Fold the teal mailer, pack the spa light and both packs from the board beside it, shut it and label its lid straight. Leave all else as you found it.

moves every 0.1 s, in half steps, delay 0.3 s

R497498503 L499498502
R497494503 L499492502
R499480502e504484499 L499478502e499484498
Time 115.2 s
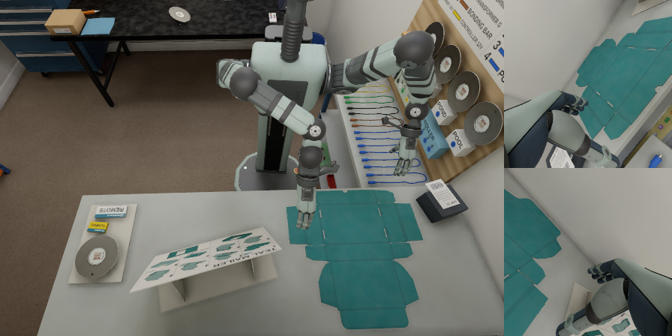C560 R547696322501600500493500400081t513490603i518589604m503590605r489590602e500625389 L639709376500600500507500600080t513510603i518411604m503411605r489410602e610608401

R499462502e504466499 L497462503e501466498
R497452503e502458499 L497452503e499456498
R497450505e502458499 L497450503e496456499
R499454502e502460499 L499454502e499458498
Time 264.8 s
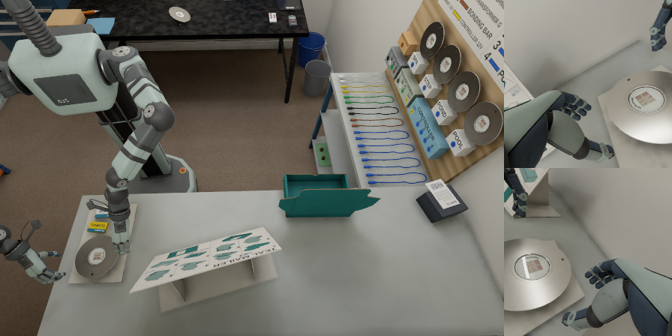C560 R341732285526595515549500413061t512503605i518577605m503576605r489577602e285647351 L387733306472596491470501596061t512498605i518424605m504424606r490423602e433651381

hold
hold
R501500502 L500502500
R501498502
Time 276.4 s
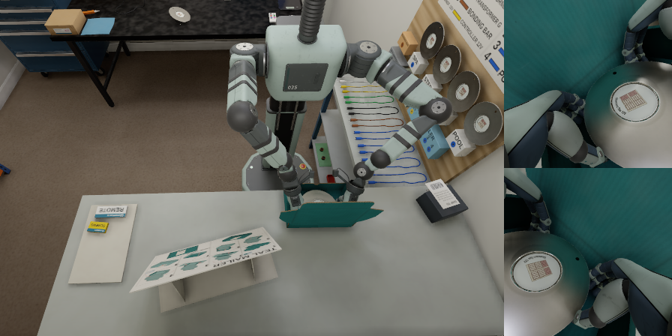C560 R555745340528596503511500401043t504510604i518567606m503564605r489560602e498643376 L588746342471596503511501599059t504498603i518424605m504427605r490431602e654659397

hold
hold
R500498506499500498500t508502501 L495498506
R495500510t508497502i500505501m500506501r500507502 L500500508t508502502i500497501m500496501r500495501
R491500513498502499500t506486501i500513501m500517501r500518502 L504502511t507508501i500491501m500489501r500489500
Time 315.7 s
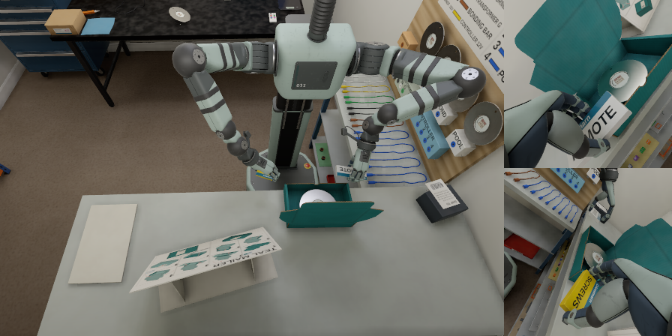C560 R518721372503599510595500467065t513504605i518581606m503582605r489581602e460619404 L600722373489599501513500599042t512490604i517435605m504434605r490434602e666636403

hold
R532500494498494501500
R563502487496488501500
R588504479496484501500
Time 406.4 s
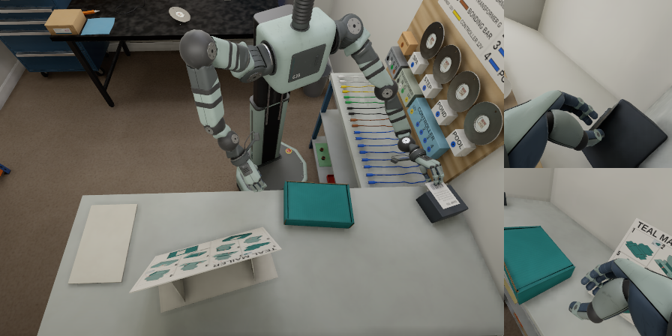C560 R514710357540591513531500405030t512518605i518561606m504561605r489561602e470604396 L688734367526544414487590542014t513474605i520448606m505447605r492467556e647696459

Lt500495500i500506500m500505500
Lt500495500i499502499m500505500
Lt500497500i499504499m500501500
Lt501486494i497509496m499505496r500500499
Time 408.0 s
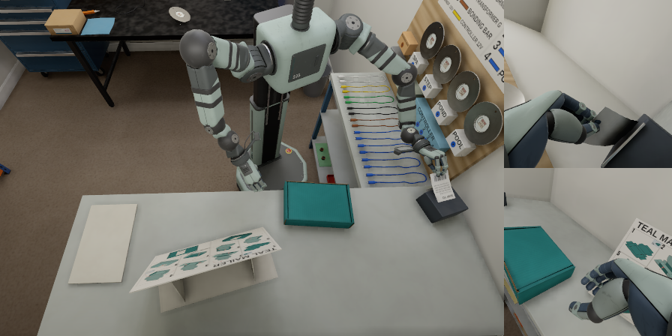C560 R514710357540591513531500405030t512518605i518561606m504561605r489561602e470604397 L687721372527544414487590542000t512464603i521458605m504456604r492466550e659680463

L470468551e518480557
L480482529
hold
Lr500499499
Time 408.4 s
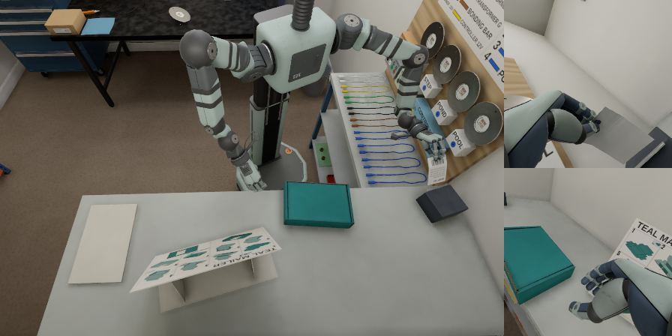C560 R514710357540591513531500405030t512518605i518561606m504561605r490561602e470604396 L681710383526544414487590542000t512464603i521458605m503456604r492466548e667667475

hold
hold
L492498502
L470498497500502500500e499510502
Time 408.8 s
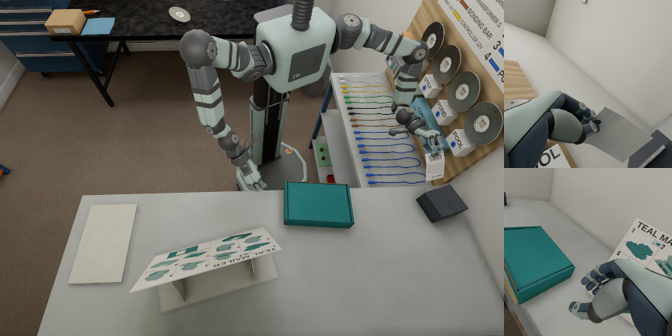C560 R514710357540591513531500405030t512518605i518561606m504561605r489561602e470604396 L679709385526544414488590542000t512464603i521458605m503456604r492465548e668666479

L442500488500504500500e497518503
L417500482500508500500e494522494
L399500477500510500500e490530486
L383500473500512500500e485538479
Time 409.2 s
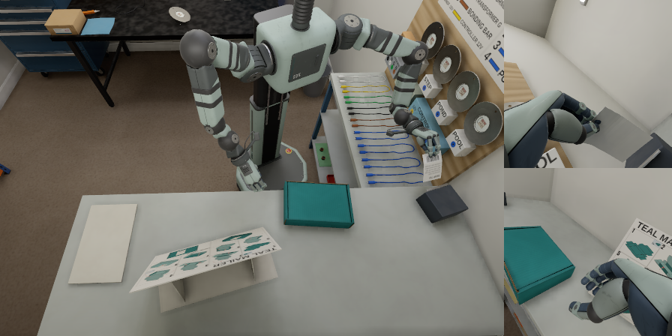C560 R514710357540591513531500405030t512518605i518561606m504561605r489561602e470604396 L676709385526544414488590542000t512464603i521458605m503456604r492465547e668667480

L377500473500512500500e480546477
L372498472500512500500e474550468
L374500472500512500500e468554464
L381500474500510500500e464550459
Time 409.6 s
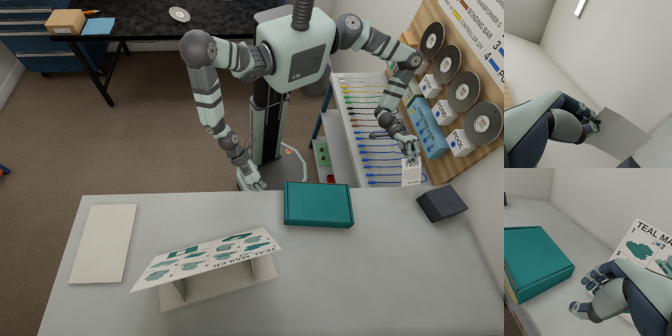C560 R514710357540591513531500405030t512518605i518561606m504561605r489561602e470604396 L652709379519544412491590543000t512464603i521458605m503456604r492465547e666674477

L388500476500510500500e461550462
L390498475498512501500e456546459
L390500477500510500500e451540450
L388498476500510500500e445534444
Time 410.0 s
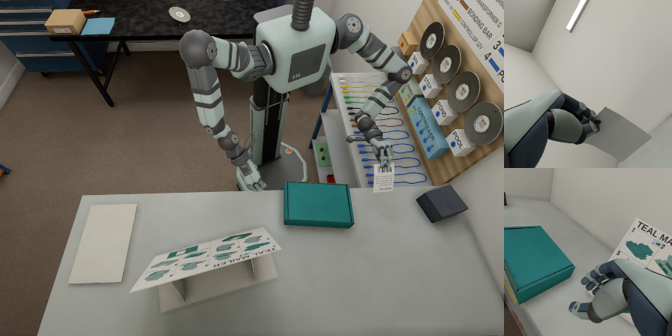C560 R514710357540591513531500405030t512518605i518561606m504561605r489561602e470604396 L625709372512544411494590544000t512464603i521458605m503456604r492465547e659685470

L385500474500512500500e439532445
L388498476500512500500
L393500478500510500500
L402500480500508500500
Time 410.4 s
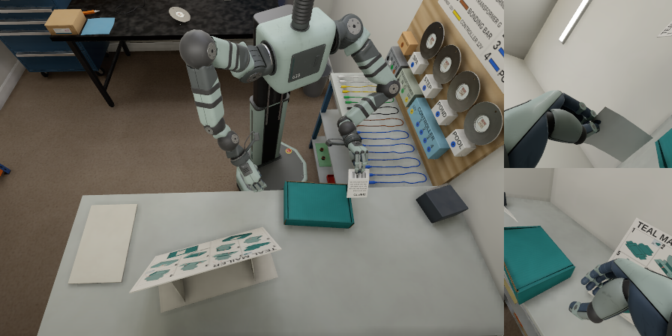C560 R513710357540591513531500405030t512518605i518561606m504561605r490561602e470604396 L600709366504544410498590544000t512464603i521458605m503456604r492465547e648694459

L413498483500508500500t503475486i495516491m501513492r500499500
L426498485498508501500
L443500490500506500500e457512484
L470498497
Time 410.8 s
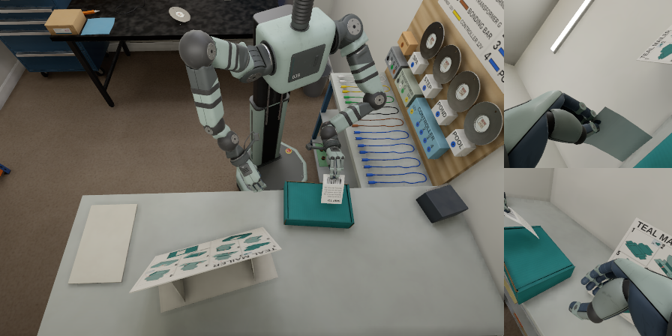C560 R513710357540591513531500405030t512518605i518561606m504561605r490561602e470604396 L579709361499544410501590544000t512464603i521458605m503456604r492465547e634700449

L492498500
hold
hold
hold
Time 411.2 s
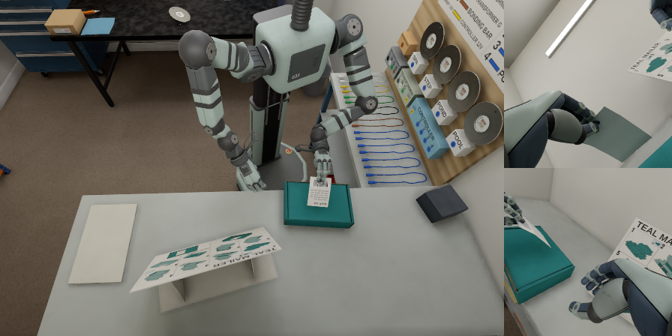C560 R513710357540591513531500405030t512518605i518561606m504561605r490561602e470604396 L566709359495544410502590544000t511463603i519457605m503456604r492464547e625702445

hold
L503498503
L504498505
hold
Lt504476487
hold
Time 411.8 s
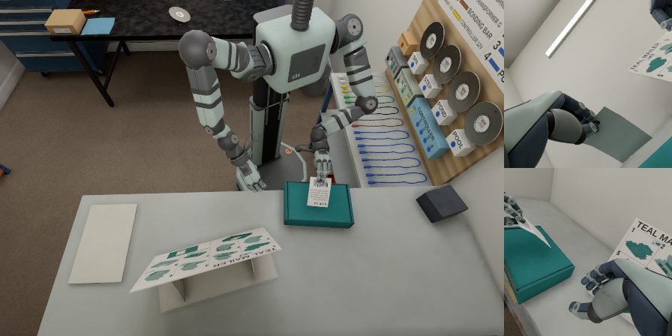C560 R513710357540591513531500405030t512518605i518561606m504561605r490561602e470604396 L566709358495544410502590544000t511463603i519457605m503456604r492464547e625702444

hold
L494508479499496502500
L488518460499492504500
L488524462499492504500
L492528480499494502500
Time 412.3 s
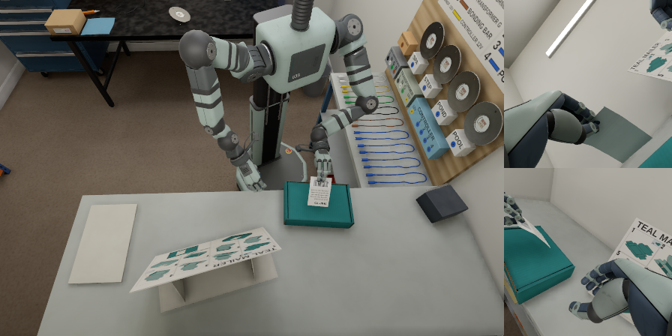C560 R513710357540591513531500405030t512518605i518561606m504561605r489561602e470604396 L566709359495544410502590544000t511464603i519457605m503456604r492464547e625702445

L497532505499496502500
L501536525496498501500
L504536532
L503536530496500499500
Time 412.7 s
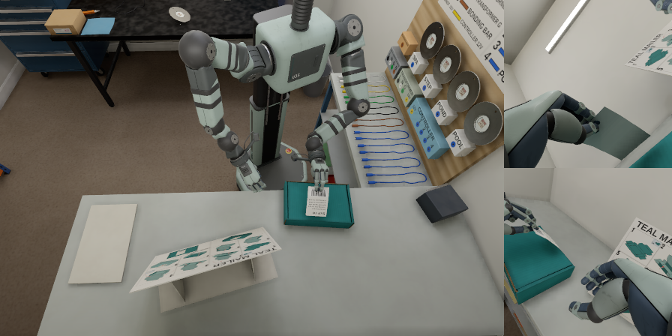C560 R513710357540591513531500405030t512518605i518561606m504561605r489561602e470604396 L564715351499543410498590543000t511464603i519457605m503456604r492464547e616704442

L503538524494500500500
L500538521494500502500e480528529
L501536516496500501500e479530534
L502530514
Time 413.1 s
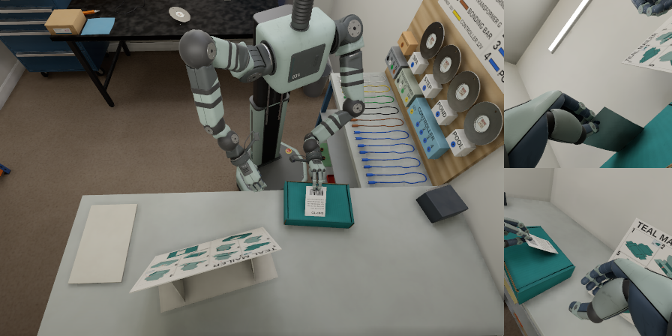C560 R513710357540591513531500405030t512518605i518561606m504561605r490561602e470604396 L564723356499541409497591541000t511464603i519457605m503456604r492464547e614708446

L501516510498500501500
hold
Lt503476488
hold
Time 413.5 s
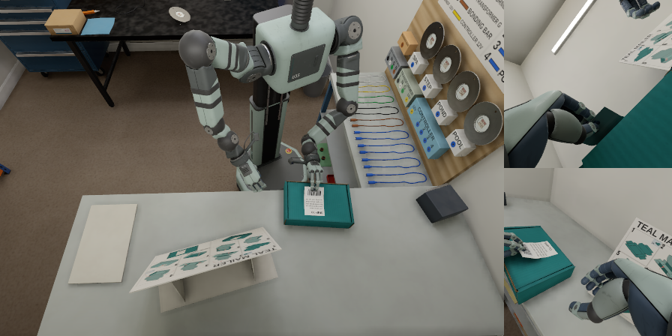C560 R513710357540591513531500405030t512518605i518561606m504561605r490561602e470604396 L565731359499538408497592538000t511464603i519457605m503456604r492464547e609713452

R503498503498498501500 L501498504
R518502497495486504500
R539508490492470507500
R554512484487456512500
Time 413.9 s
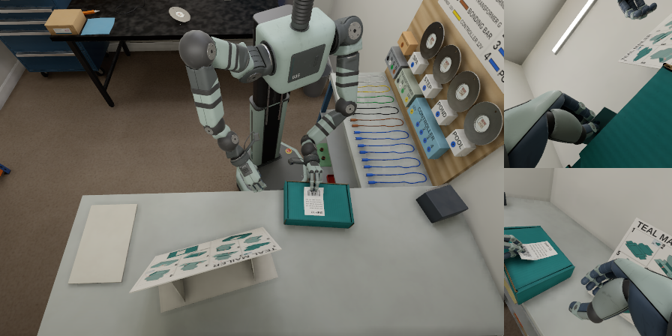C560 R513710357540591513531500405030t512518605i518561606m504561605r489561602e470604396 L564731359499538407496593538000t511464603i519457605m503456604r492464547e609714452

R564512478484446515500
R572514476482436516500
R578516476480432517500
R583518477480434517500
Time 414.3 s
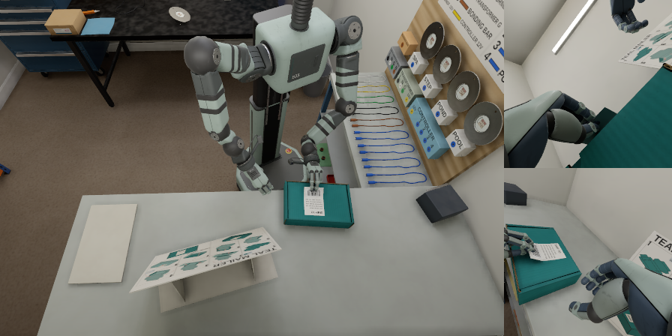C560 R520712354532594515550497413030t512518605i518561606m504561605r490561602e475606392 L564731359499538407496592538000t511464604i519457605m503456604r492464547e609714452

R587520477481436514500
R586524480483446514500
R583526485486456510500
R579530490492470507500
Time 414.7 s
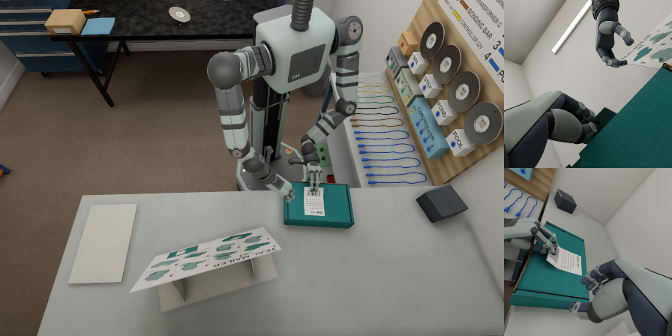C560 R537716348512598512586495449030t512518605i518561606m504561605r489561602e491611383 L565731359499538407496592538000t511464604i519457605m503456604r492464547e609714452

R574534496495484504500
R564542505496494501500
R552546511
R528542510
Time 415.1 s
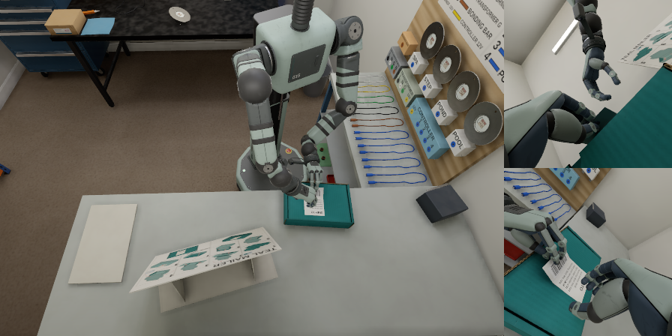C560 R555722344501600505598500481030t512518605i518561606m504561605r489561602e508618378 L565731359499538407496592538000t511464604i519457605m503456604r492464547e609714452

R511534507
R502524506
R497522505
hold
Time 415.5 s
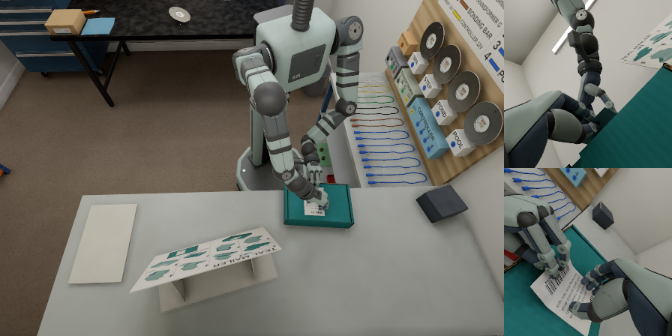C560 R565732345500600504599500484030t512518605i518561606m504561605r490561602e517627375 L565731359499538407496592538000t511464604i519457605m503456604r492464547e609714452

Ri500502500
Rm500503501
R495522506i500503500
Rt500502500m499504501 Lt502481491i498512495m501511494
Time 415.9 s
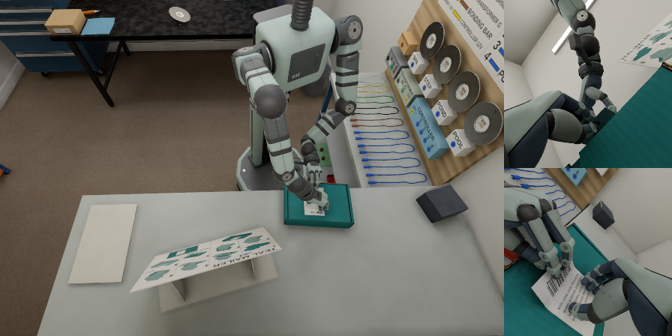C560 R566733345501600503599499484030t512517604i518559605m504559605r489561602e517629375 L565732359499538407496592538000t511464604i519458605m503456604r492464547e608714452

Ri500503501 Lt500493497i499504498m501503498
Ri500503501m499505502 Lt500501500i499500500m501500500
Li498499500m501499500
R495522504t500503501i500504501m500505502 Li499499500m500499500
Lt500500499i500498500m499498500
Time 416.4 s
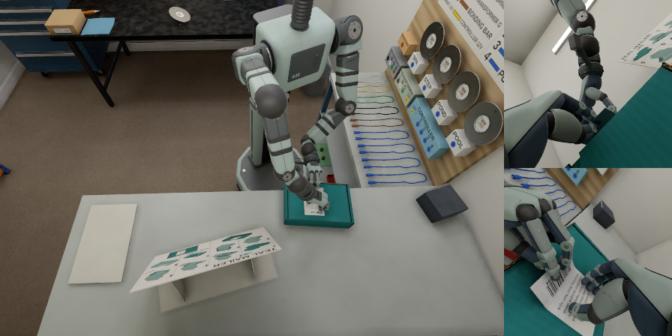C560 R566733345501600503599500484030t512517604i518560605m503559604r490561602e518629375 L565732359499538407496592538000t511465604i521458605m502456605r492464547e608714452

Lt500501499i500496500m500496500
Rm500505502 Lt501506499i500492500m500492500r500501502
Rt500503500 Lt502509499i501490500m501490500r500501504
Rm500506502 Lt503510500m501493501r500501504
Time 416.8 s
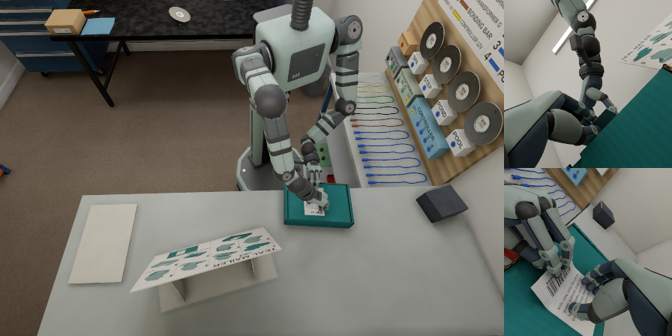C560 R566733345501600503599499484031t512517605i518561605m503560605r490561602e517629375 L564731360499538407496593538000t511468604i519457605m503455605r492464547e609714452

Lt503508500i501495500m502496501r500501505
Lr500501504
Rt500503499 L499502502t503506501r500501504
L500498506t503506501
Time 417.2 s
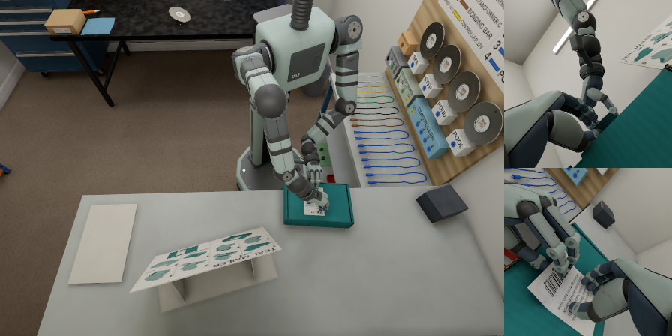C560 R566733345501600503599500484031t513517605i518561606m503560605r489561602e517629375 L565731360499537407496593537015t511475603i519447605m504446605r492465550e609714452

L501492510
Rm500507503 L500484513e514502510
L500476519t502500500e517506516
L502466527t502497500e525502513
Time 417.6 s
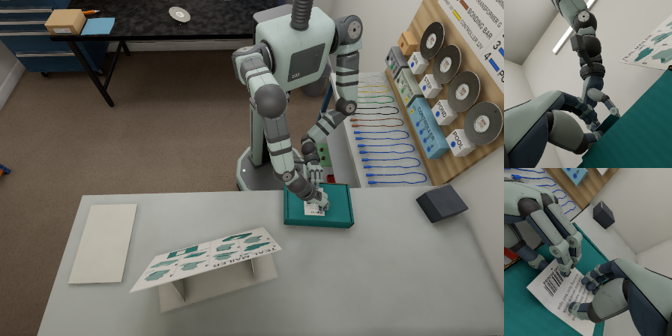C560 R566733345501600503599500484031t513517605i518561606m503560605r490561602e517629375 L565730360499538407496593538020t512477604i520445605m505445605r492466555e609713452

L507460536t501494499e535498512
Rm499508503 L524456543t501490499e550500527
Ri500500499 L543454552t500486498e566496536
Rt495501500m498508503 L565458553t499482497e581486538
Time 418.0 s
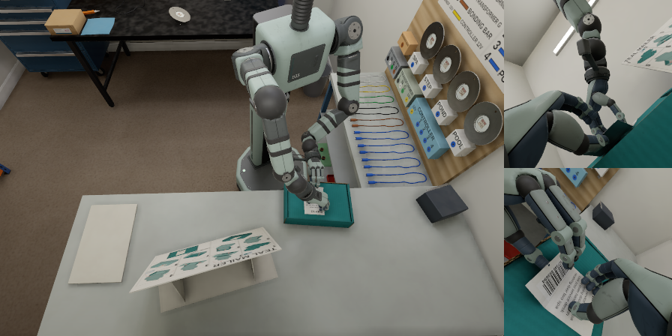C560 R566733345502600503599499484031t514517604i518562606m504560605r490561602e517629375 L565727361500538407496593538028t513485605i520445605m505445605r492466555e613714454

L579472547t498487498e585476537
Rt496498501i500499500 L580490530t498498500e575474533
Rt496497501i500498500 L568496517e559476530
Rt496496501m499506503 L540498507
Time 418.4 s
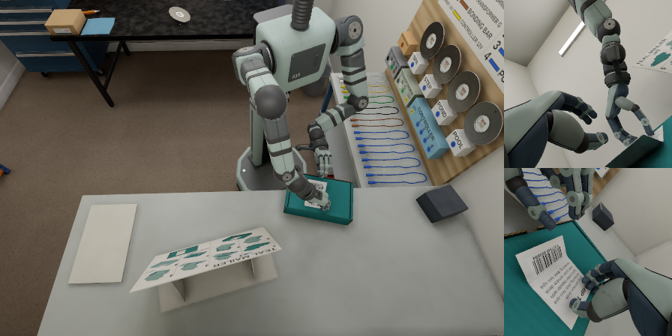C560 R567733345503600502599498484028t514521604i518563605m504562605r490561602e517629375 L574718371499537407496593537021t514478605i520445605m505445605r492466555e625713460

Rt496495501 L513498500t500501500
Rt496495501
Rt496494501m500506504
hold
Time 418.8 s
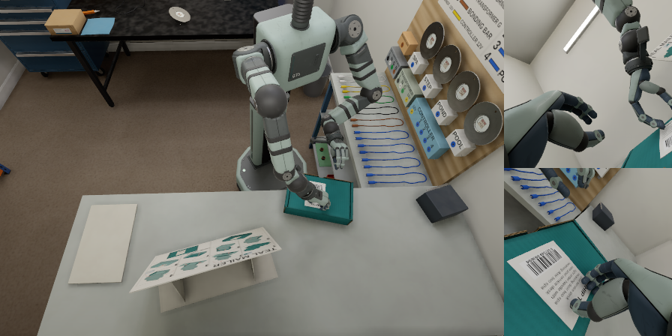C560 R567733345502600503599498484028t514521604i518561605m503562605r490561602e517629375 L588716376499538407496593538018t513476604i520445605m505445605r492466555e638708466

Rt495493500m500506503
Rt495493500 L497502497
Rt495493500 L496504493
hold
Rt495493500 L497502497
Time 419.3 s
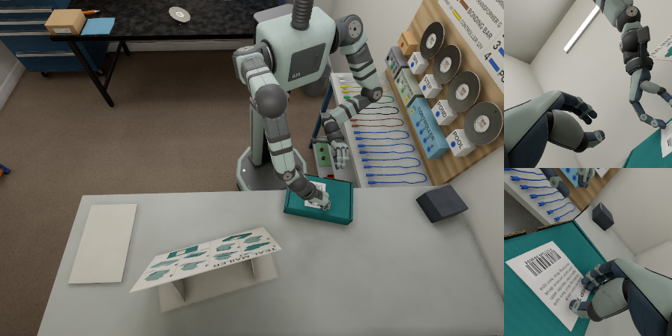C560 R567733345502600502599498484028t514520605i518561605m503560605r490561602e517629375 L588716376499538407496593538019t513477604i520445605m505445605r492466555e638708466

Rt496493501
Rt496493501
R485522500t496492501i500502501m499510503r500502500 L499500498t500501500i500498500m500499500
R485512500t497487500i500505500m499514502r500505500 L518492503506502498500t500505500i500495500m500495500
R487498500t497482499i500508500m499519501r500508500 L545484511514504498500t500508500i500492500m500492500
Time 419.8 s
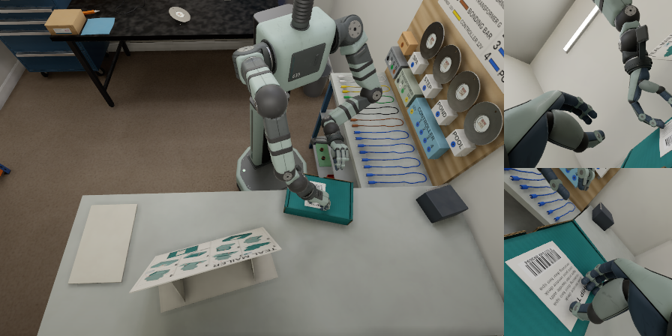C560 R568733345502600502599498484030t512518604i518561605m503560605r490561602e517629375 L588717376499538407496593538019t513477604i520445605m505445605r492466555e638708466

R492484500t499480498i500510500m499522500r500510500 L571474520520506496500t500511500i500489500m500489500
R497472505t502490499i500511500m500522498r500511500 L585468526524510497500t500512500i500488500m500489500
R504470534500494500500t503495500i500512500m501508498r500512500 L593464530526510496500t500510500i500490500m500491500e593396566
R510476568498488501500t503499501m501499499 L592464533528508496500m500494500e578392577
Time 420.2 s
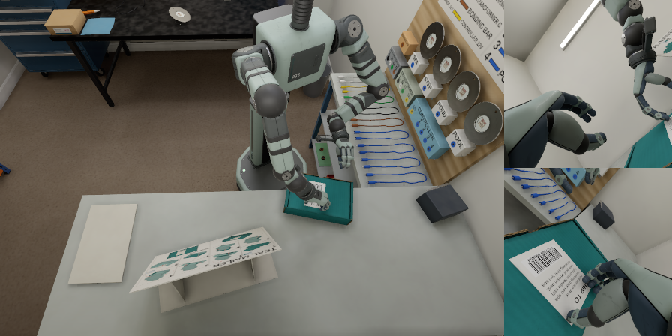C560 R566733345501600503599500484052t509505604i518567605m503573607r489567603e517628375 L595715377498544410498590544030t513482604i520439605m505439605r492466555e644704468

R518480599496484501500m500494500 L580468528524508497500
R522486621496480501500 L565476522520506498500
R523490623498480501500 L540486513512504498500
R519494611498482501500 L514494504
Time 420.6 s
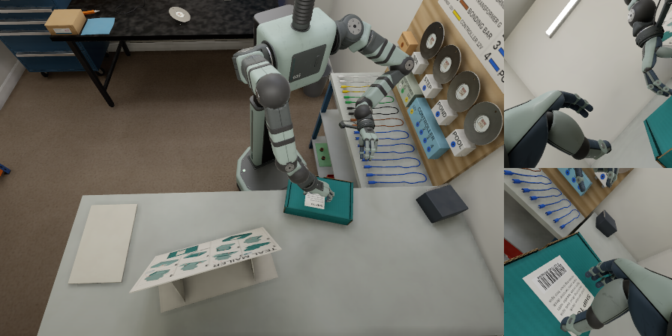C560 R568727354500600502599500489072t512497604i518580605m503584605r489580603e518621378 L614708383493561421505579561051t512493604i520428605m505429605r492466555e663683481

R519512582498488499500
R521536548
R522562525502498499500
R524580511
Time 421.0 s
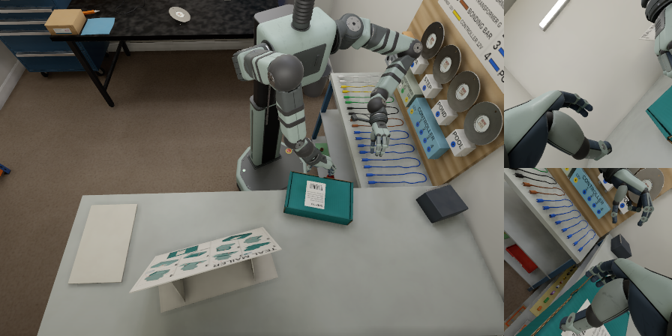C560 R573726380500600500600500503071t512497604i518580605m503581605r489581603e526613385 L622706385492567426507575566053t512493604i520428605m505428605r492466555e668671490

R512566490
R496538468
R482516455500494500500
R473504454500486500500
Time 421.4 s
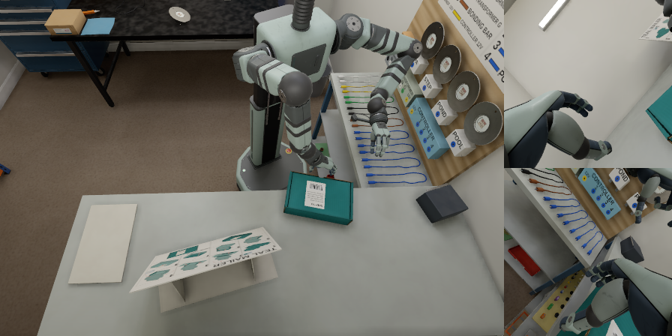C560 R578740384500600500600500505071t512497604i518580605m503581605r489581603e533624383 L622706385492567426507575566053t512493604i520428605m505428605r492466555e668671490

R468500451499478498500t499500500r500501500 L496500501
R467500454500472500500
R467500462500476500500
R472498477500482500500
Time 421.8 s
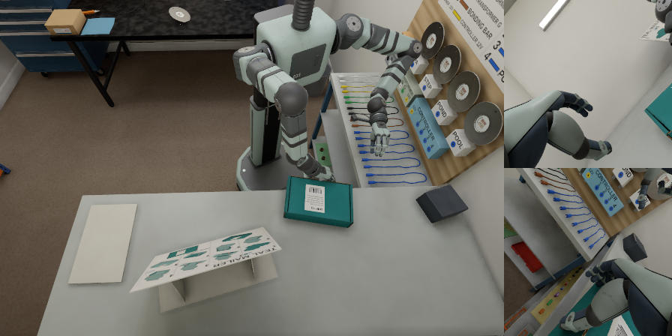C560 R575743375500600500599500512070t513498605i518580605m503581605r490581602e531630379 L622706385492566426507575566053t512493604i520428605m505428605r492466555e668671490

R480484502500488500500t498500500
R490466522
R496436522
R500412506500502500500
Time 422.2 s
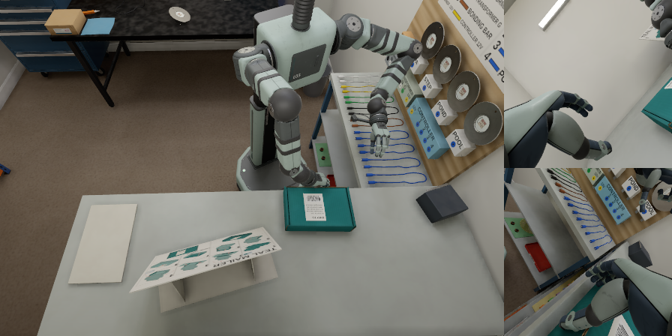C560 R569743368500600500596500528070t513498605i518580605m503581605r490582603e527633377 L622706385492567426507575566053t512493604i520428605m505428605r492466555e668671490

R498426488500514500500t501500500
R494460473499530498500
R490484455501556498500
R488492441501582498500
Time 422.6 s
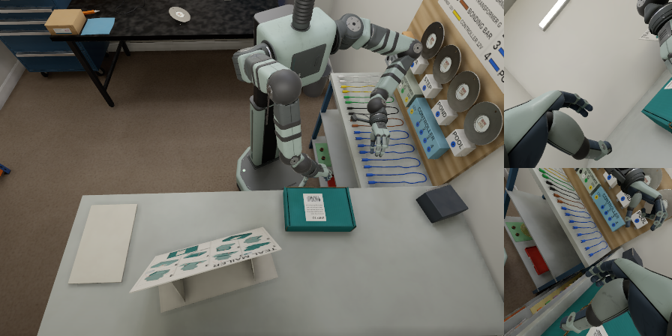C560 R569728371500600500596500527070t512498605i518580605m503581605r490582603e525621381 L622706385492566426507575566053t512493604i520428605m505428605r492466555e668671490

R489494438501588498500
R491498442501582496500
R489502445499578496500
R489506445499576498500
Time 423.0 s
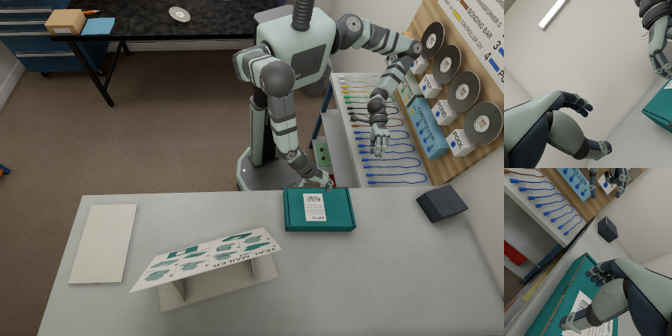C560 R567725360501600501598499479070t513498605i518580605m503581605r490582603e520615382 L622706385492567426507575566053t512493604i520428605m505428605r492466555e668672490

R491506450499568498500
R494506460499558498500
R495502476499536498500
hold
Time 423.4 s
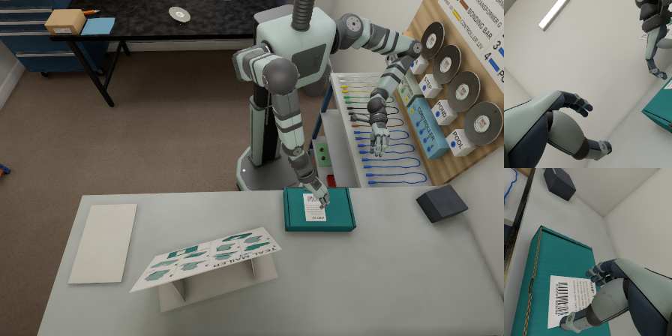C560 R565725347504600500570497429070t513498605i518580605m503581605r490582603e522614383 L622706385492567426507575566053t512493604i520428605m505428605r492466555e668671490

R498498501500502500500
hold
hold
hold
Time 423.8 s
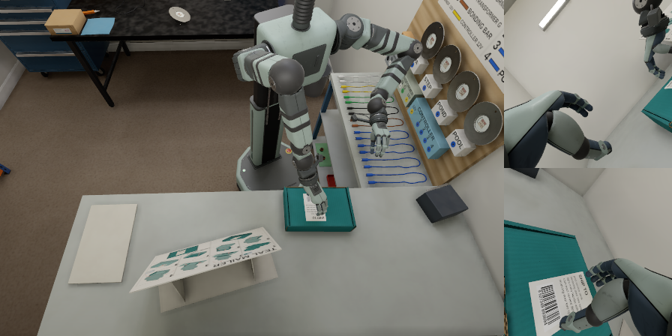C560 R565726343505600499553496415070t513498605i518580605m503581605r490582603e526615384 L622706385492567426507575566053t512493604i520428605m505428605r492466555e668671490

hold
L497496503
hold
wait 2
R498518501500504500500
